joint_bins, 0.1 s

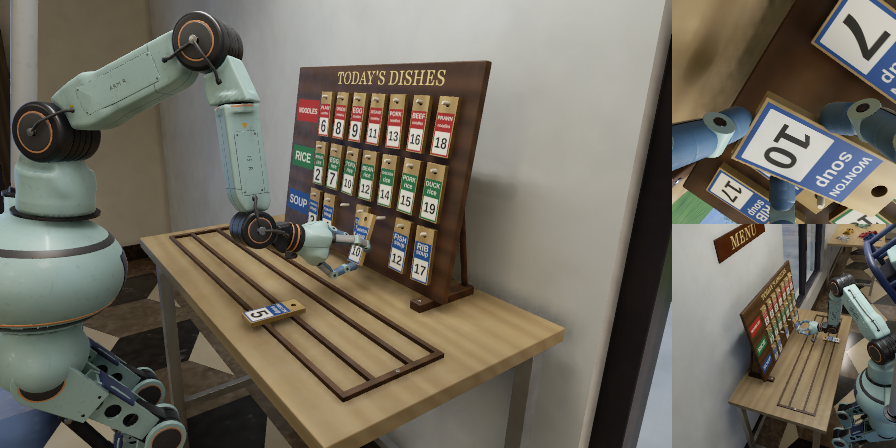R joints 47 52 114 -45 -68 6, 477 -347 839, 93 -10 -35, 36 6 93, 48, tips 0 -30 145, 30 16 146, -29 15 146. Torso joints 253. Base. Camera -118 -1123 1201, 55 78 -29, 82 -57 1

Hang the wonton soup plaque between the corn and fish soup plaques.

128 132 122 124 123 135 60 128 128 128 128 128 128 128 128 128 128 128 128 128
